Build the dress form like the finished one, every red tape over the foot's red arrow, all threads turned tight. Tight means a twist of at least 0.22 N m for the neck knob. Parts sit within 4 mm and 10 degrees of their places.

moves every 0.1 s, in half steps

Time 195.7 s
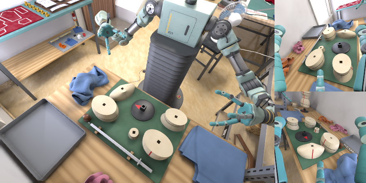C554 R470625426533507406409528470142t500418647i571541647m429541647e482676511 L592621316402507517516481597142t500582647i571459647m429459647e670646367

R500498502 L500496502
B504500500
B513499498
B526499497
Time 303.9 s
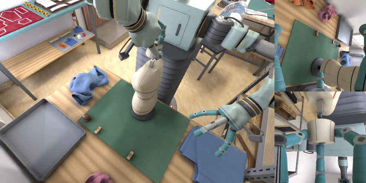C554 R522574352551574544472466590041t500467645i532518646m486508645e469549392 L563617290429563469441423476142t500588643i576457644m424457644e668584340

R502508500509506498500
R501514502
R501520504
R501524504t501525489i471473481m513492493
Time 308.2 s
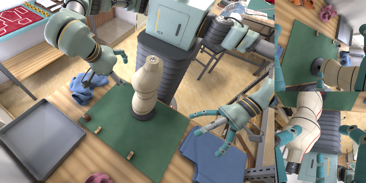C554 R488600343540585534454486588084t500451647i543525647m457525647e460556394 L563617290429563469441423476142t500588643i576457644m424457644e668584340

hold
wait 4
R502496507
hold
hold
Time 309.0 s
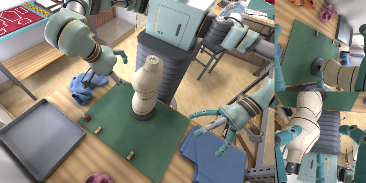C554 R488600343539585534454486588084t500451647i543525647m457525647e460556394 L563617290429563469441423476142t500588643i576457644m424457644e668584340

R501498504
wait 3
R491510504496496501500t500505500i496497500m505498500
R479526503491492502500
R463546501484486504500t500505500i496497500m504498500
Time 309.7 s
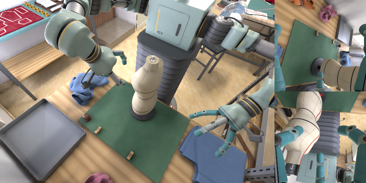C554 R487601343539586533453488587077t500454647i541523647m460523647e460557394 L564617290429563469441423476142t500588643i576457644m424457644e668584340

R451562500480482505500t500504499i496498499m504498499
R437580497477476509500t500512497i485492497m515491497
R429594495475470510500t500505499i494497499m505497499
R423606493472466512500t500497501i503502501m497501501
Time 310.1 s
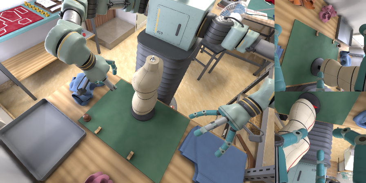C554 R477613342532591527443495582055t500463645i530518645m470518645e454562397 L563617291429563469441423476142t500588643i576457644m424457644e668584340

R421612493470464513500i507504502m493504502
R421616493472464514500
R423616493471464516500
R423616493473464516500
